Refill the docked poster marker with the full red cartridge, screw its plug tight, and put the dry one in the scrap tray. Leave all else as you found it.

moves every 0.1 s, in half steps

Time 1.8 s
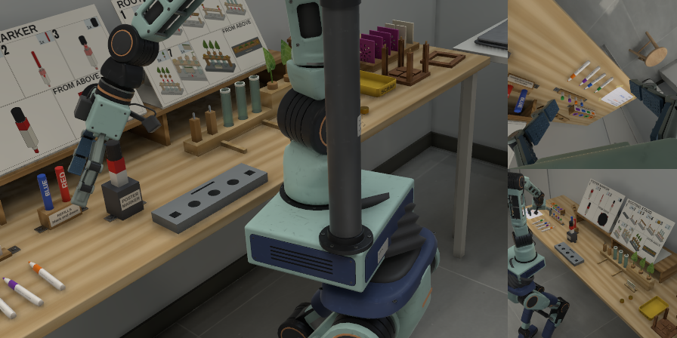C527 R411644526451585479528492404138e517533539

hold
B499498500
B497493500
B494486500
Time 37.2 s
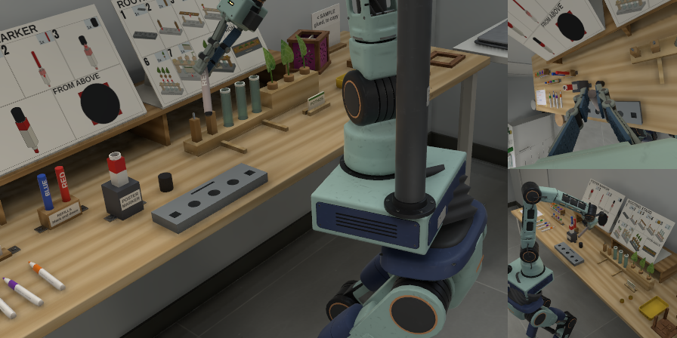C527 R468628634437576485551555567016e547534574

R578514569476548486500
R578514571476550486500
R576514569476550488500
R578514569477550490500
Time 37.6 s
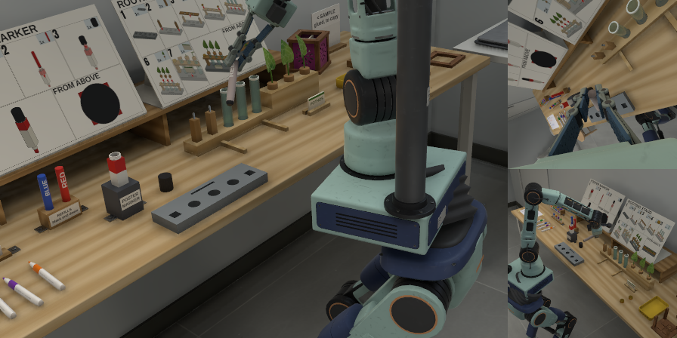C527 R483630647440579492573559536016e548535578

R578514569477550492500
R578514567477550492500
R576514567479550494500
R576514569479550494500
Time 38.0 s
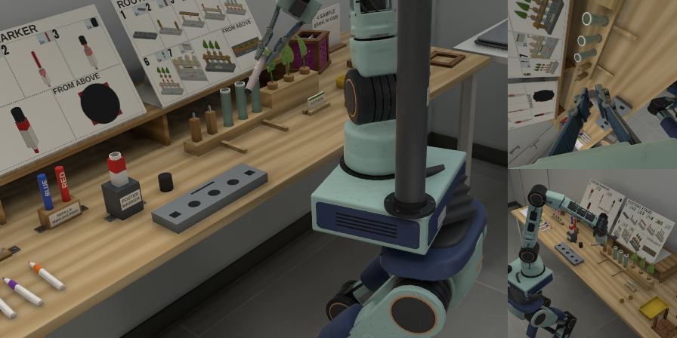C527 R503634664443582501581557491016e549536584

R578514571478552496500
R580516570480552497500
R578514569480552499500
R576512569480552499500e514516537
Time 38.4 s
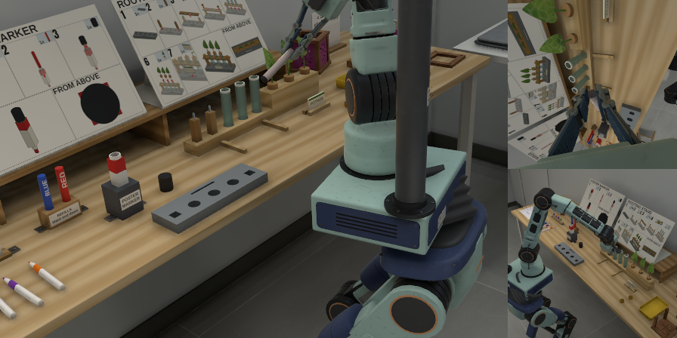C527 R520637679446584509570551450016e551539593

R580514572480554499500
R578514567482554501500
R578514569483554503500
R578514569483552505500
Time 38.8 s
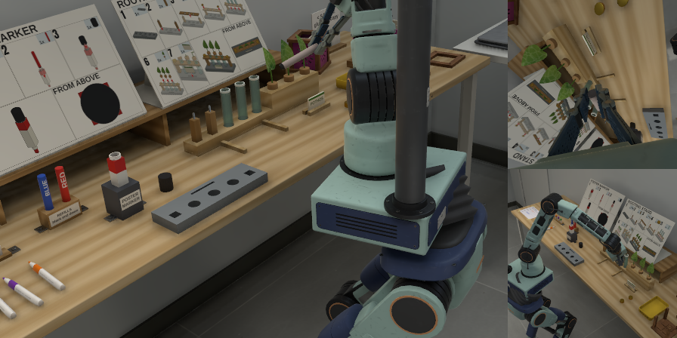C527 R537640695450585518543542420016e554544602

R580514570483554505500
R578514569485554506500
R578514569485554508500
R576518567485552508500
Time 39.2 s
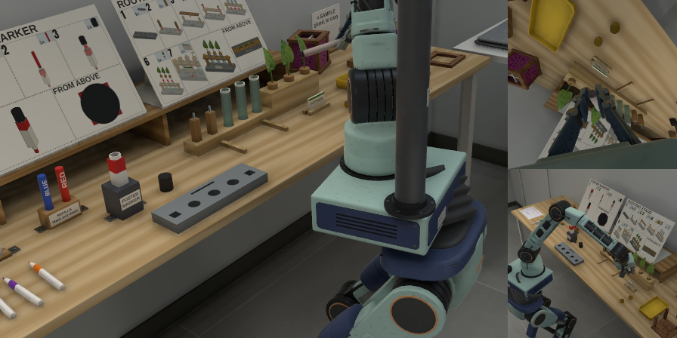C527 R555643710454585526505532405016e557551613

R575528565484554510500
R571538562486554512500
R565552559488554512500
R564562557488554512500
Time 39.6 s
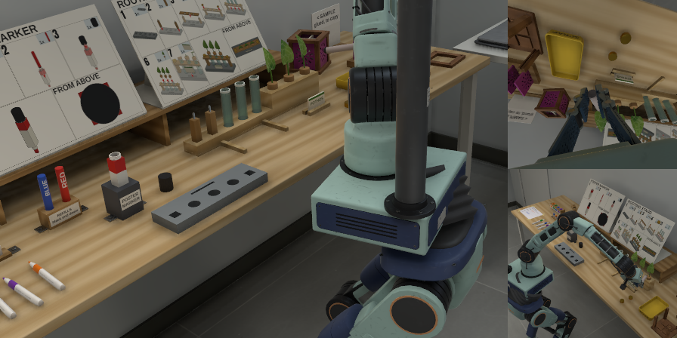C527 R570652723458585533465519408016e562561625

R562566555490554515500
R562566553490554515500
R559566550490550515500
R555562547492548515500
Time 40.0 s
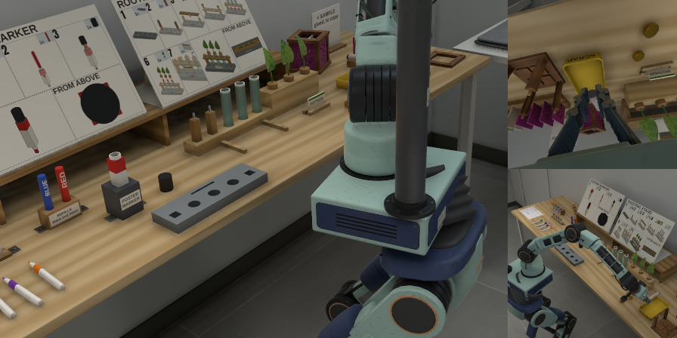C527 R583667734463583541431505428016e567575634

R541544537494536511500
R527526523497522506500
R513512510500512502500
R502504502
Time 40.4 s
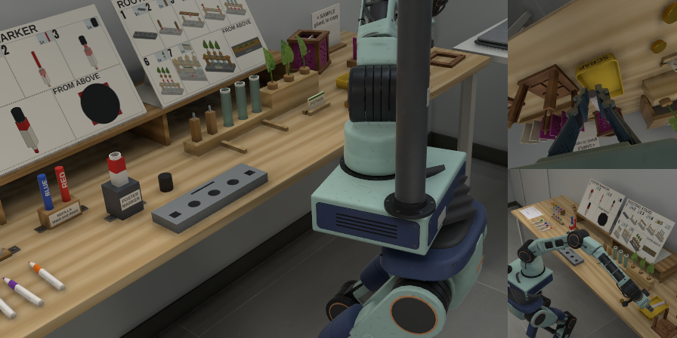C527 R588672738466583544421500439016e570582638

hold
R498500500
R498502500
R490504498
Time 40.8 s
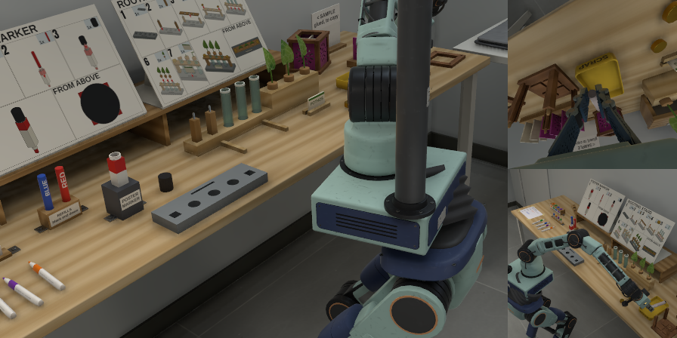C527 R588672739466583545421500439016e570581638

R483508495
R475516494500500498500
R471528493
R479540494
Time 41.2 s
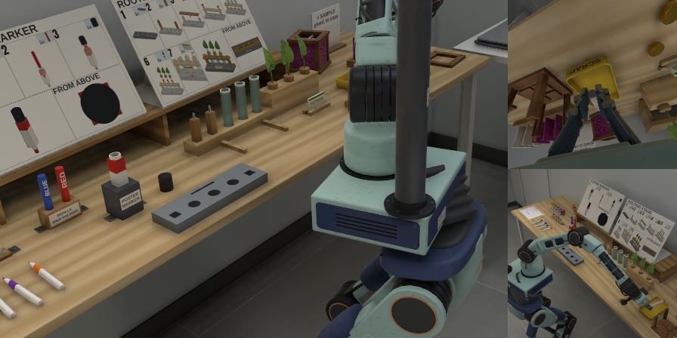C527 R583677737467583545421501439016e567580637

R490544498
R500540500
R500530500
R500520500
